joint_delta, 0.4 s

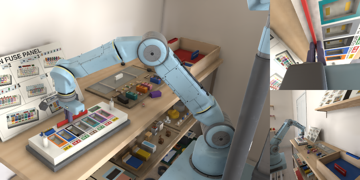R joints -32 37 0 80 -22 74 105, 552 305 70, 0 -1 -100, -100 6 0, 5. Torso joints 424. Base. Camera -158 892 677, 50 -73 -47, -81 -59 5

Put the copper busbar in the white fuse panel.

R503504502502506491500510 B500500500
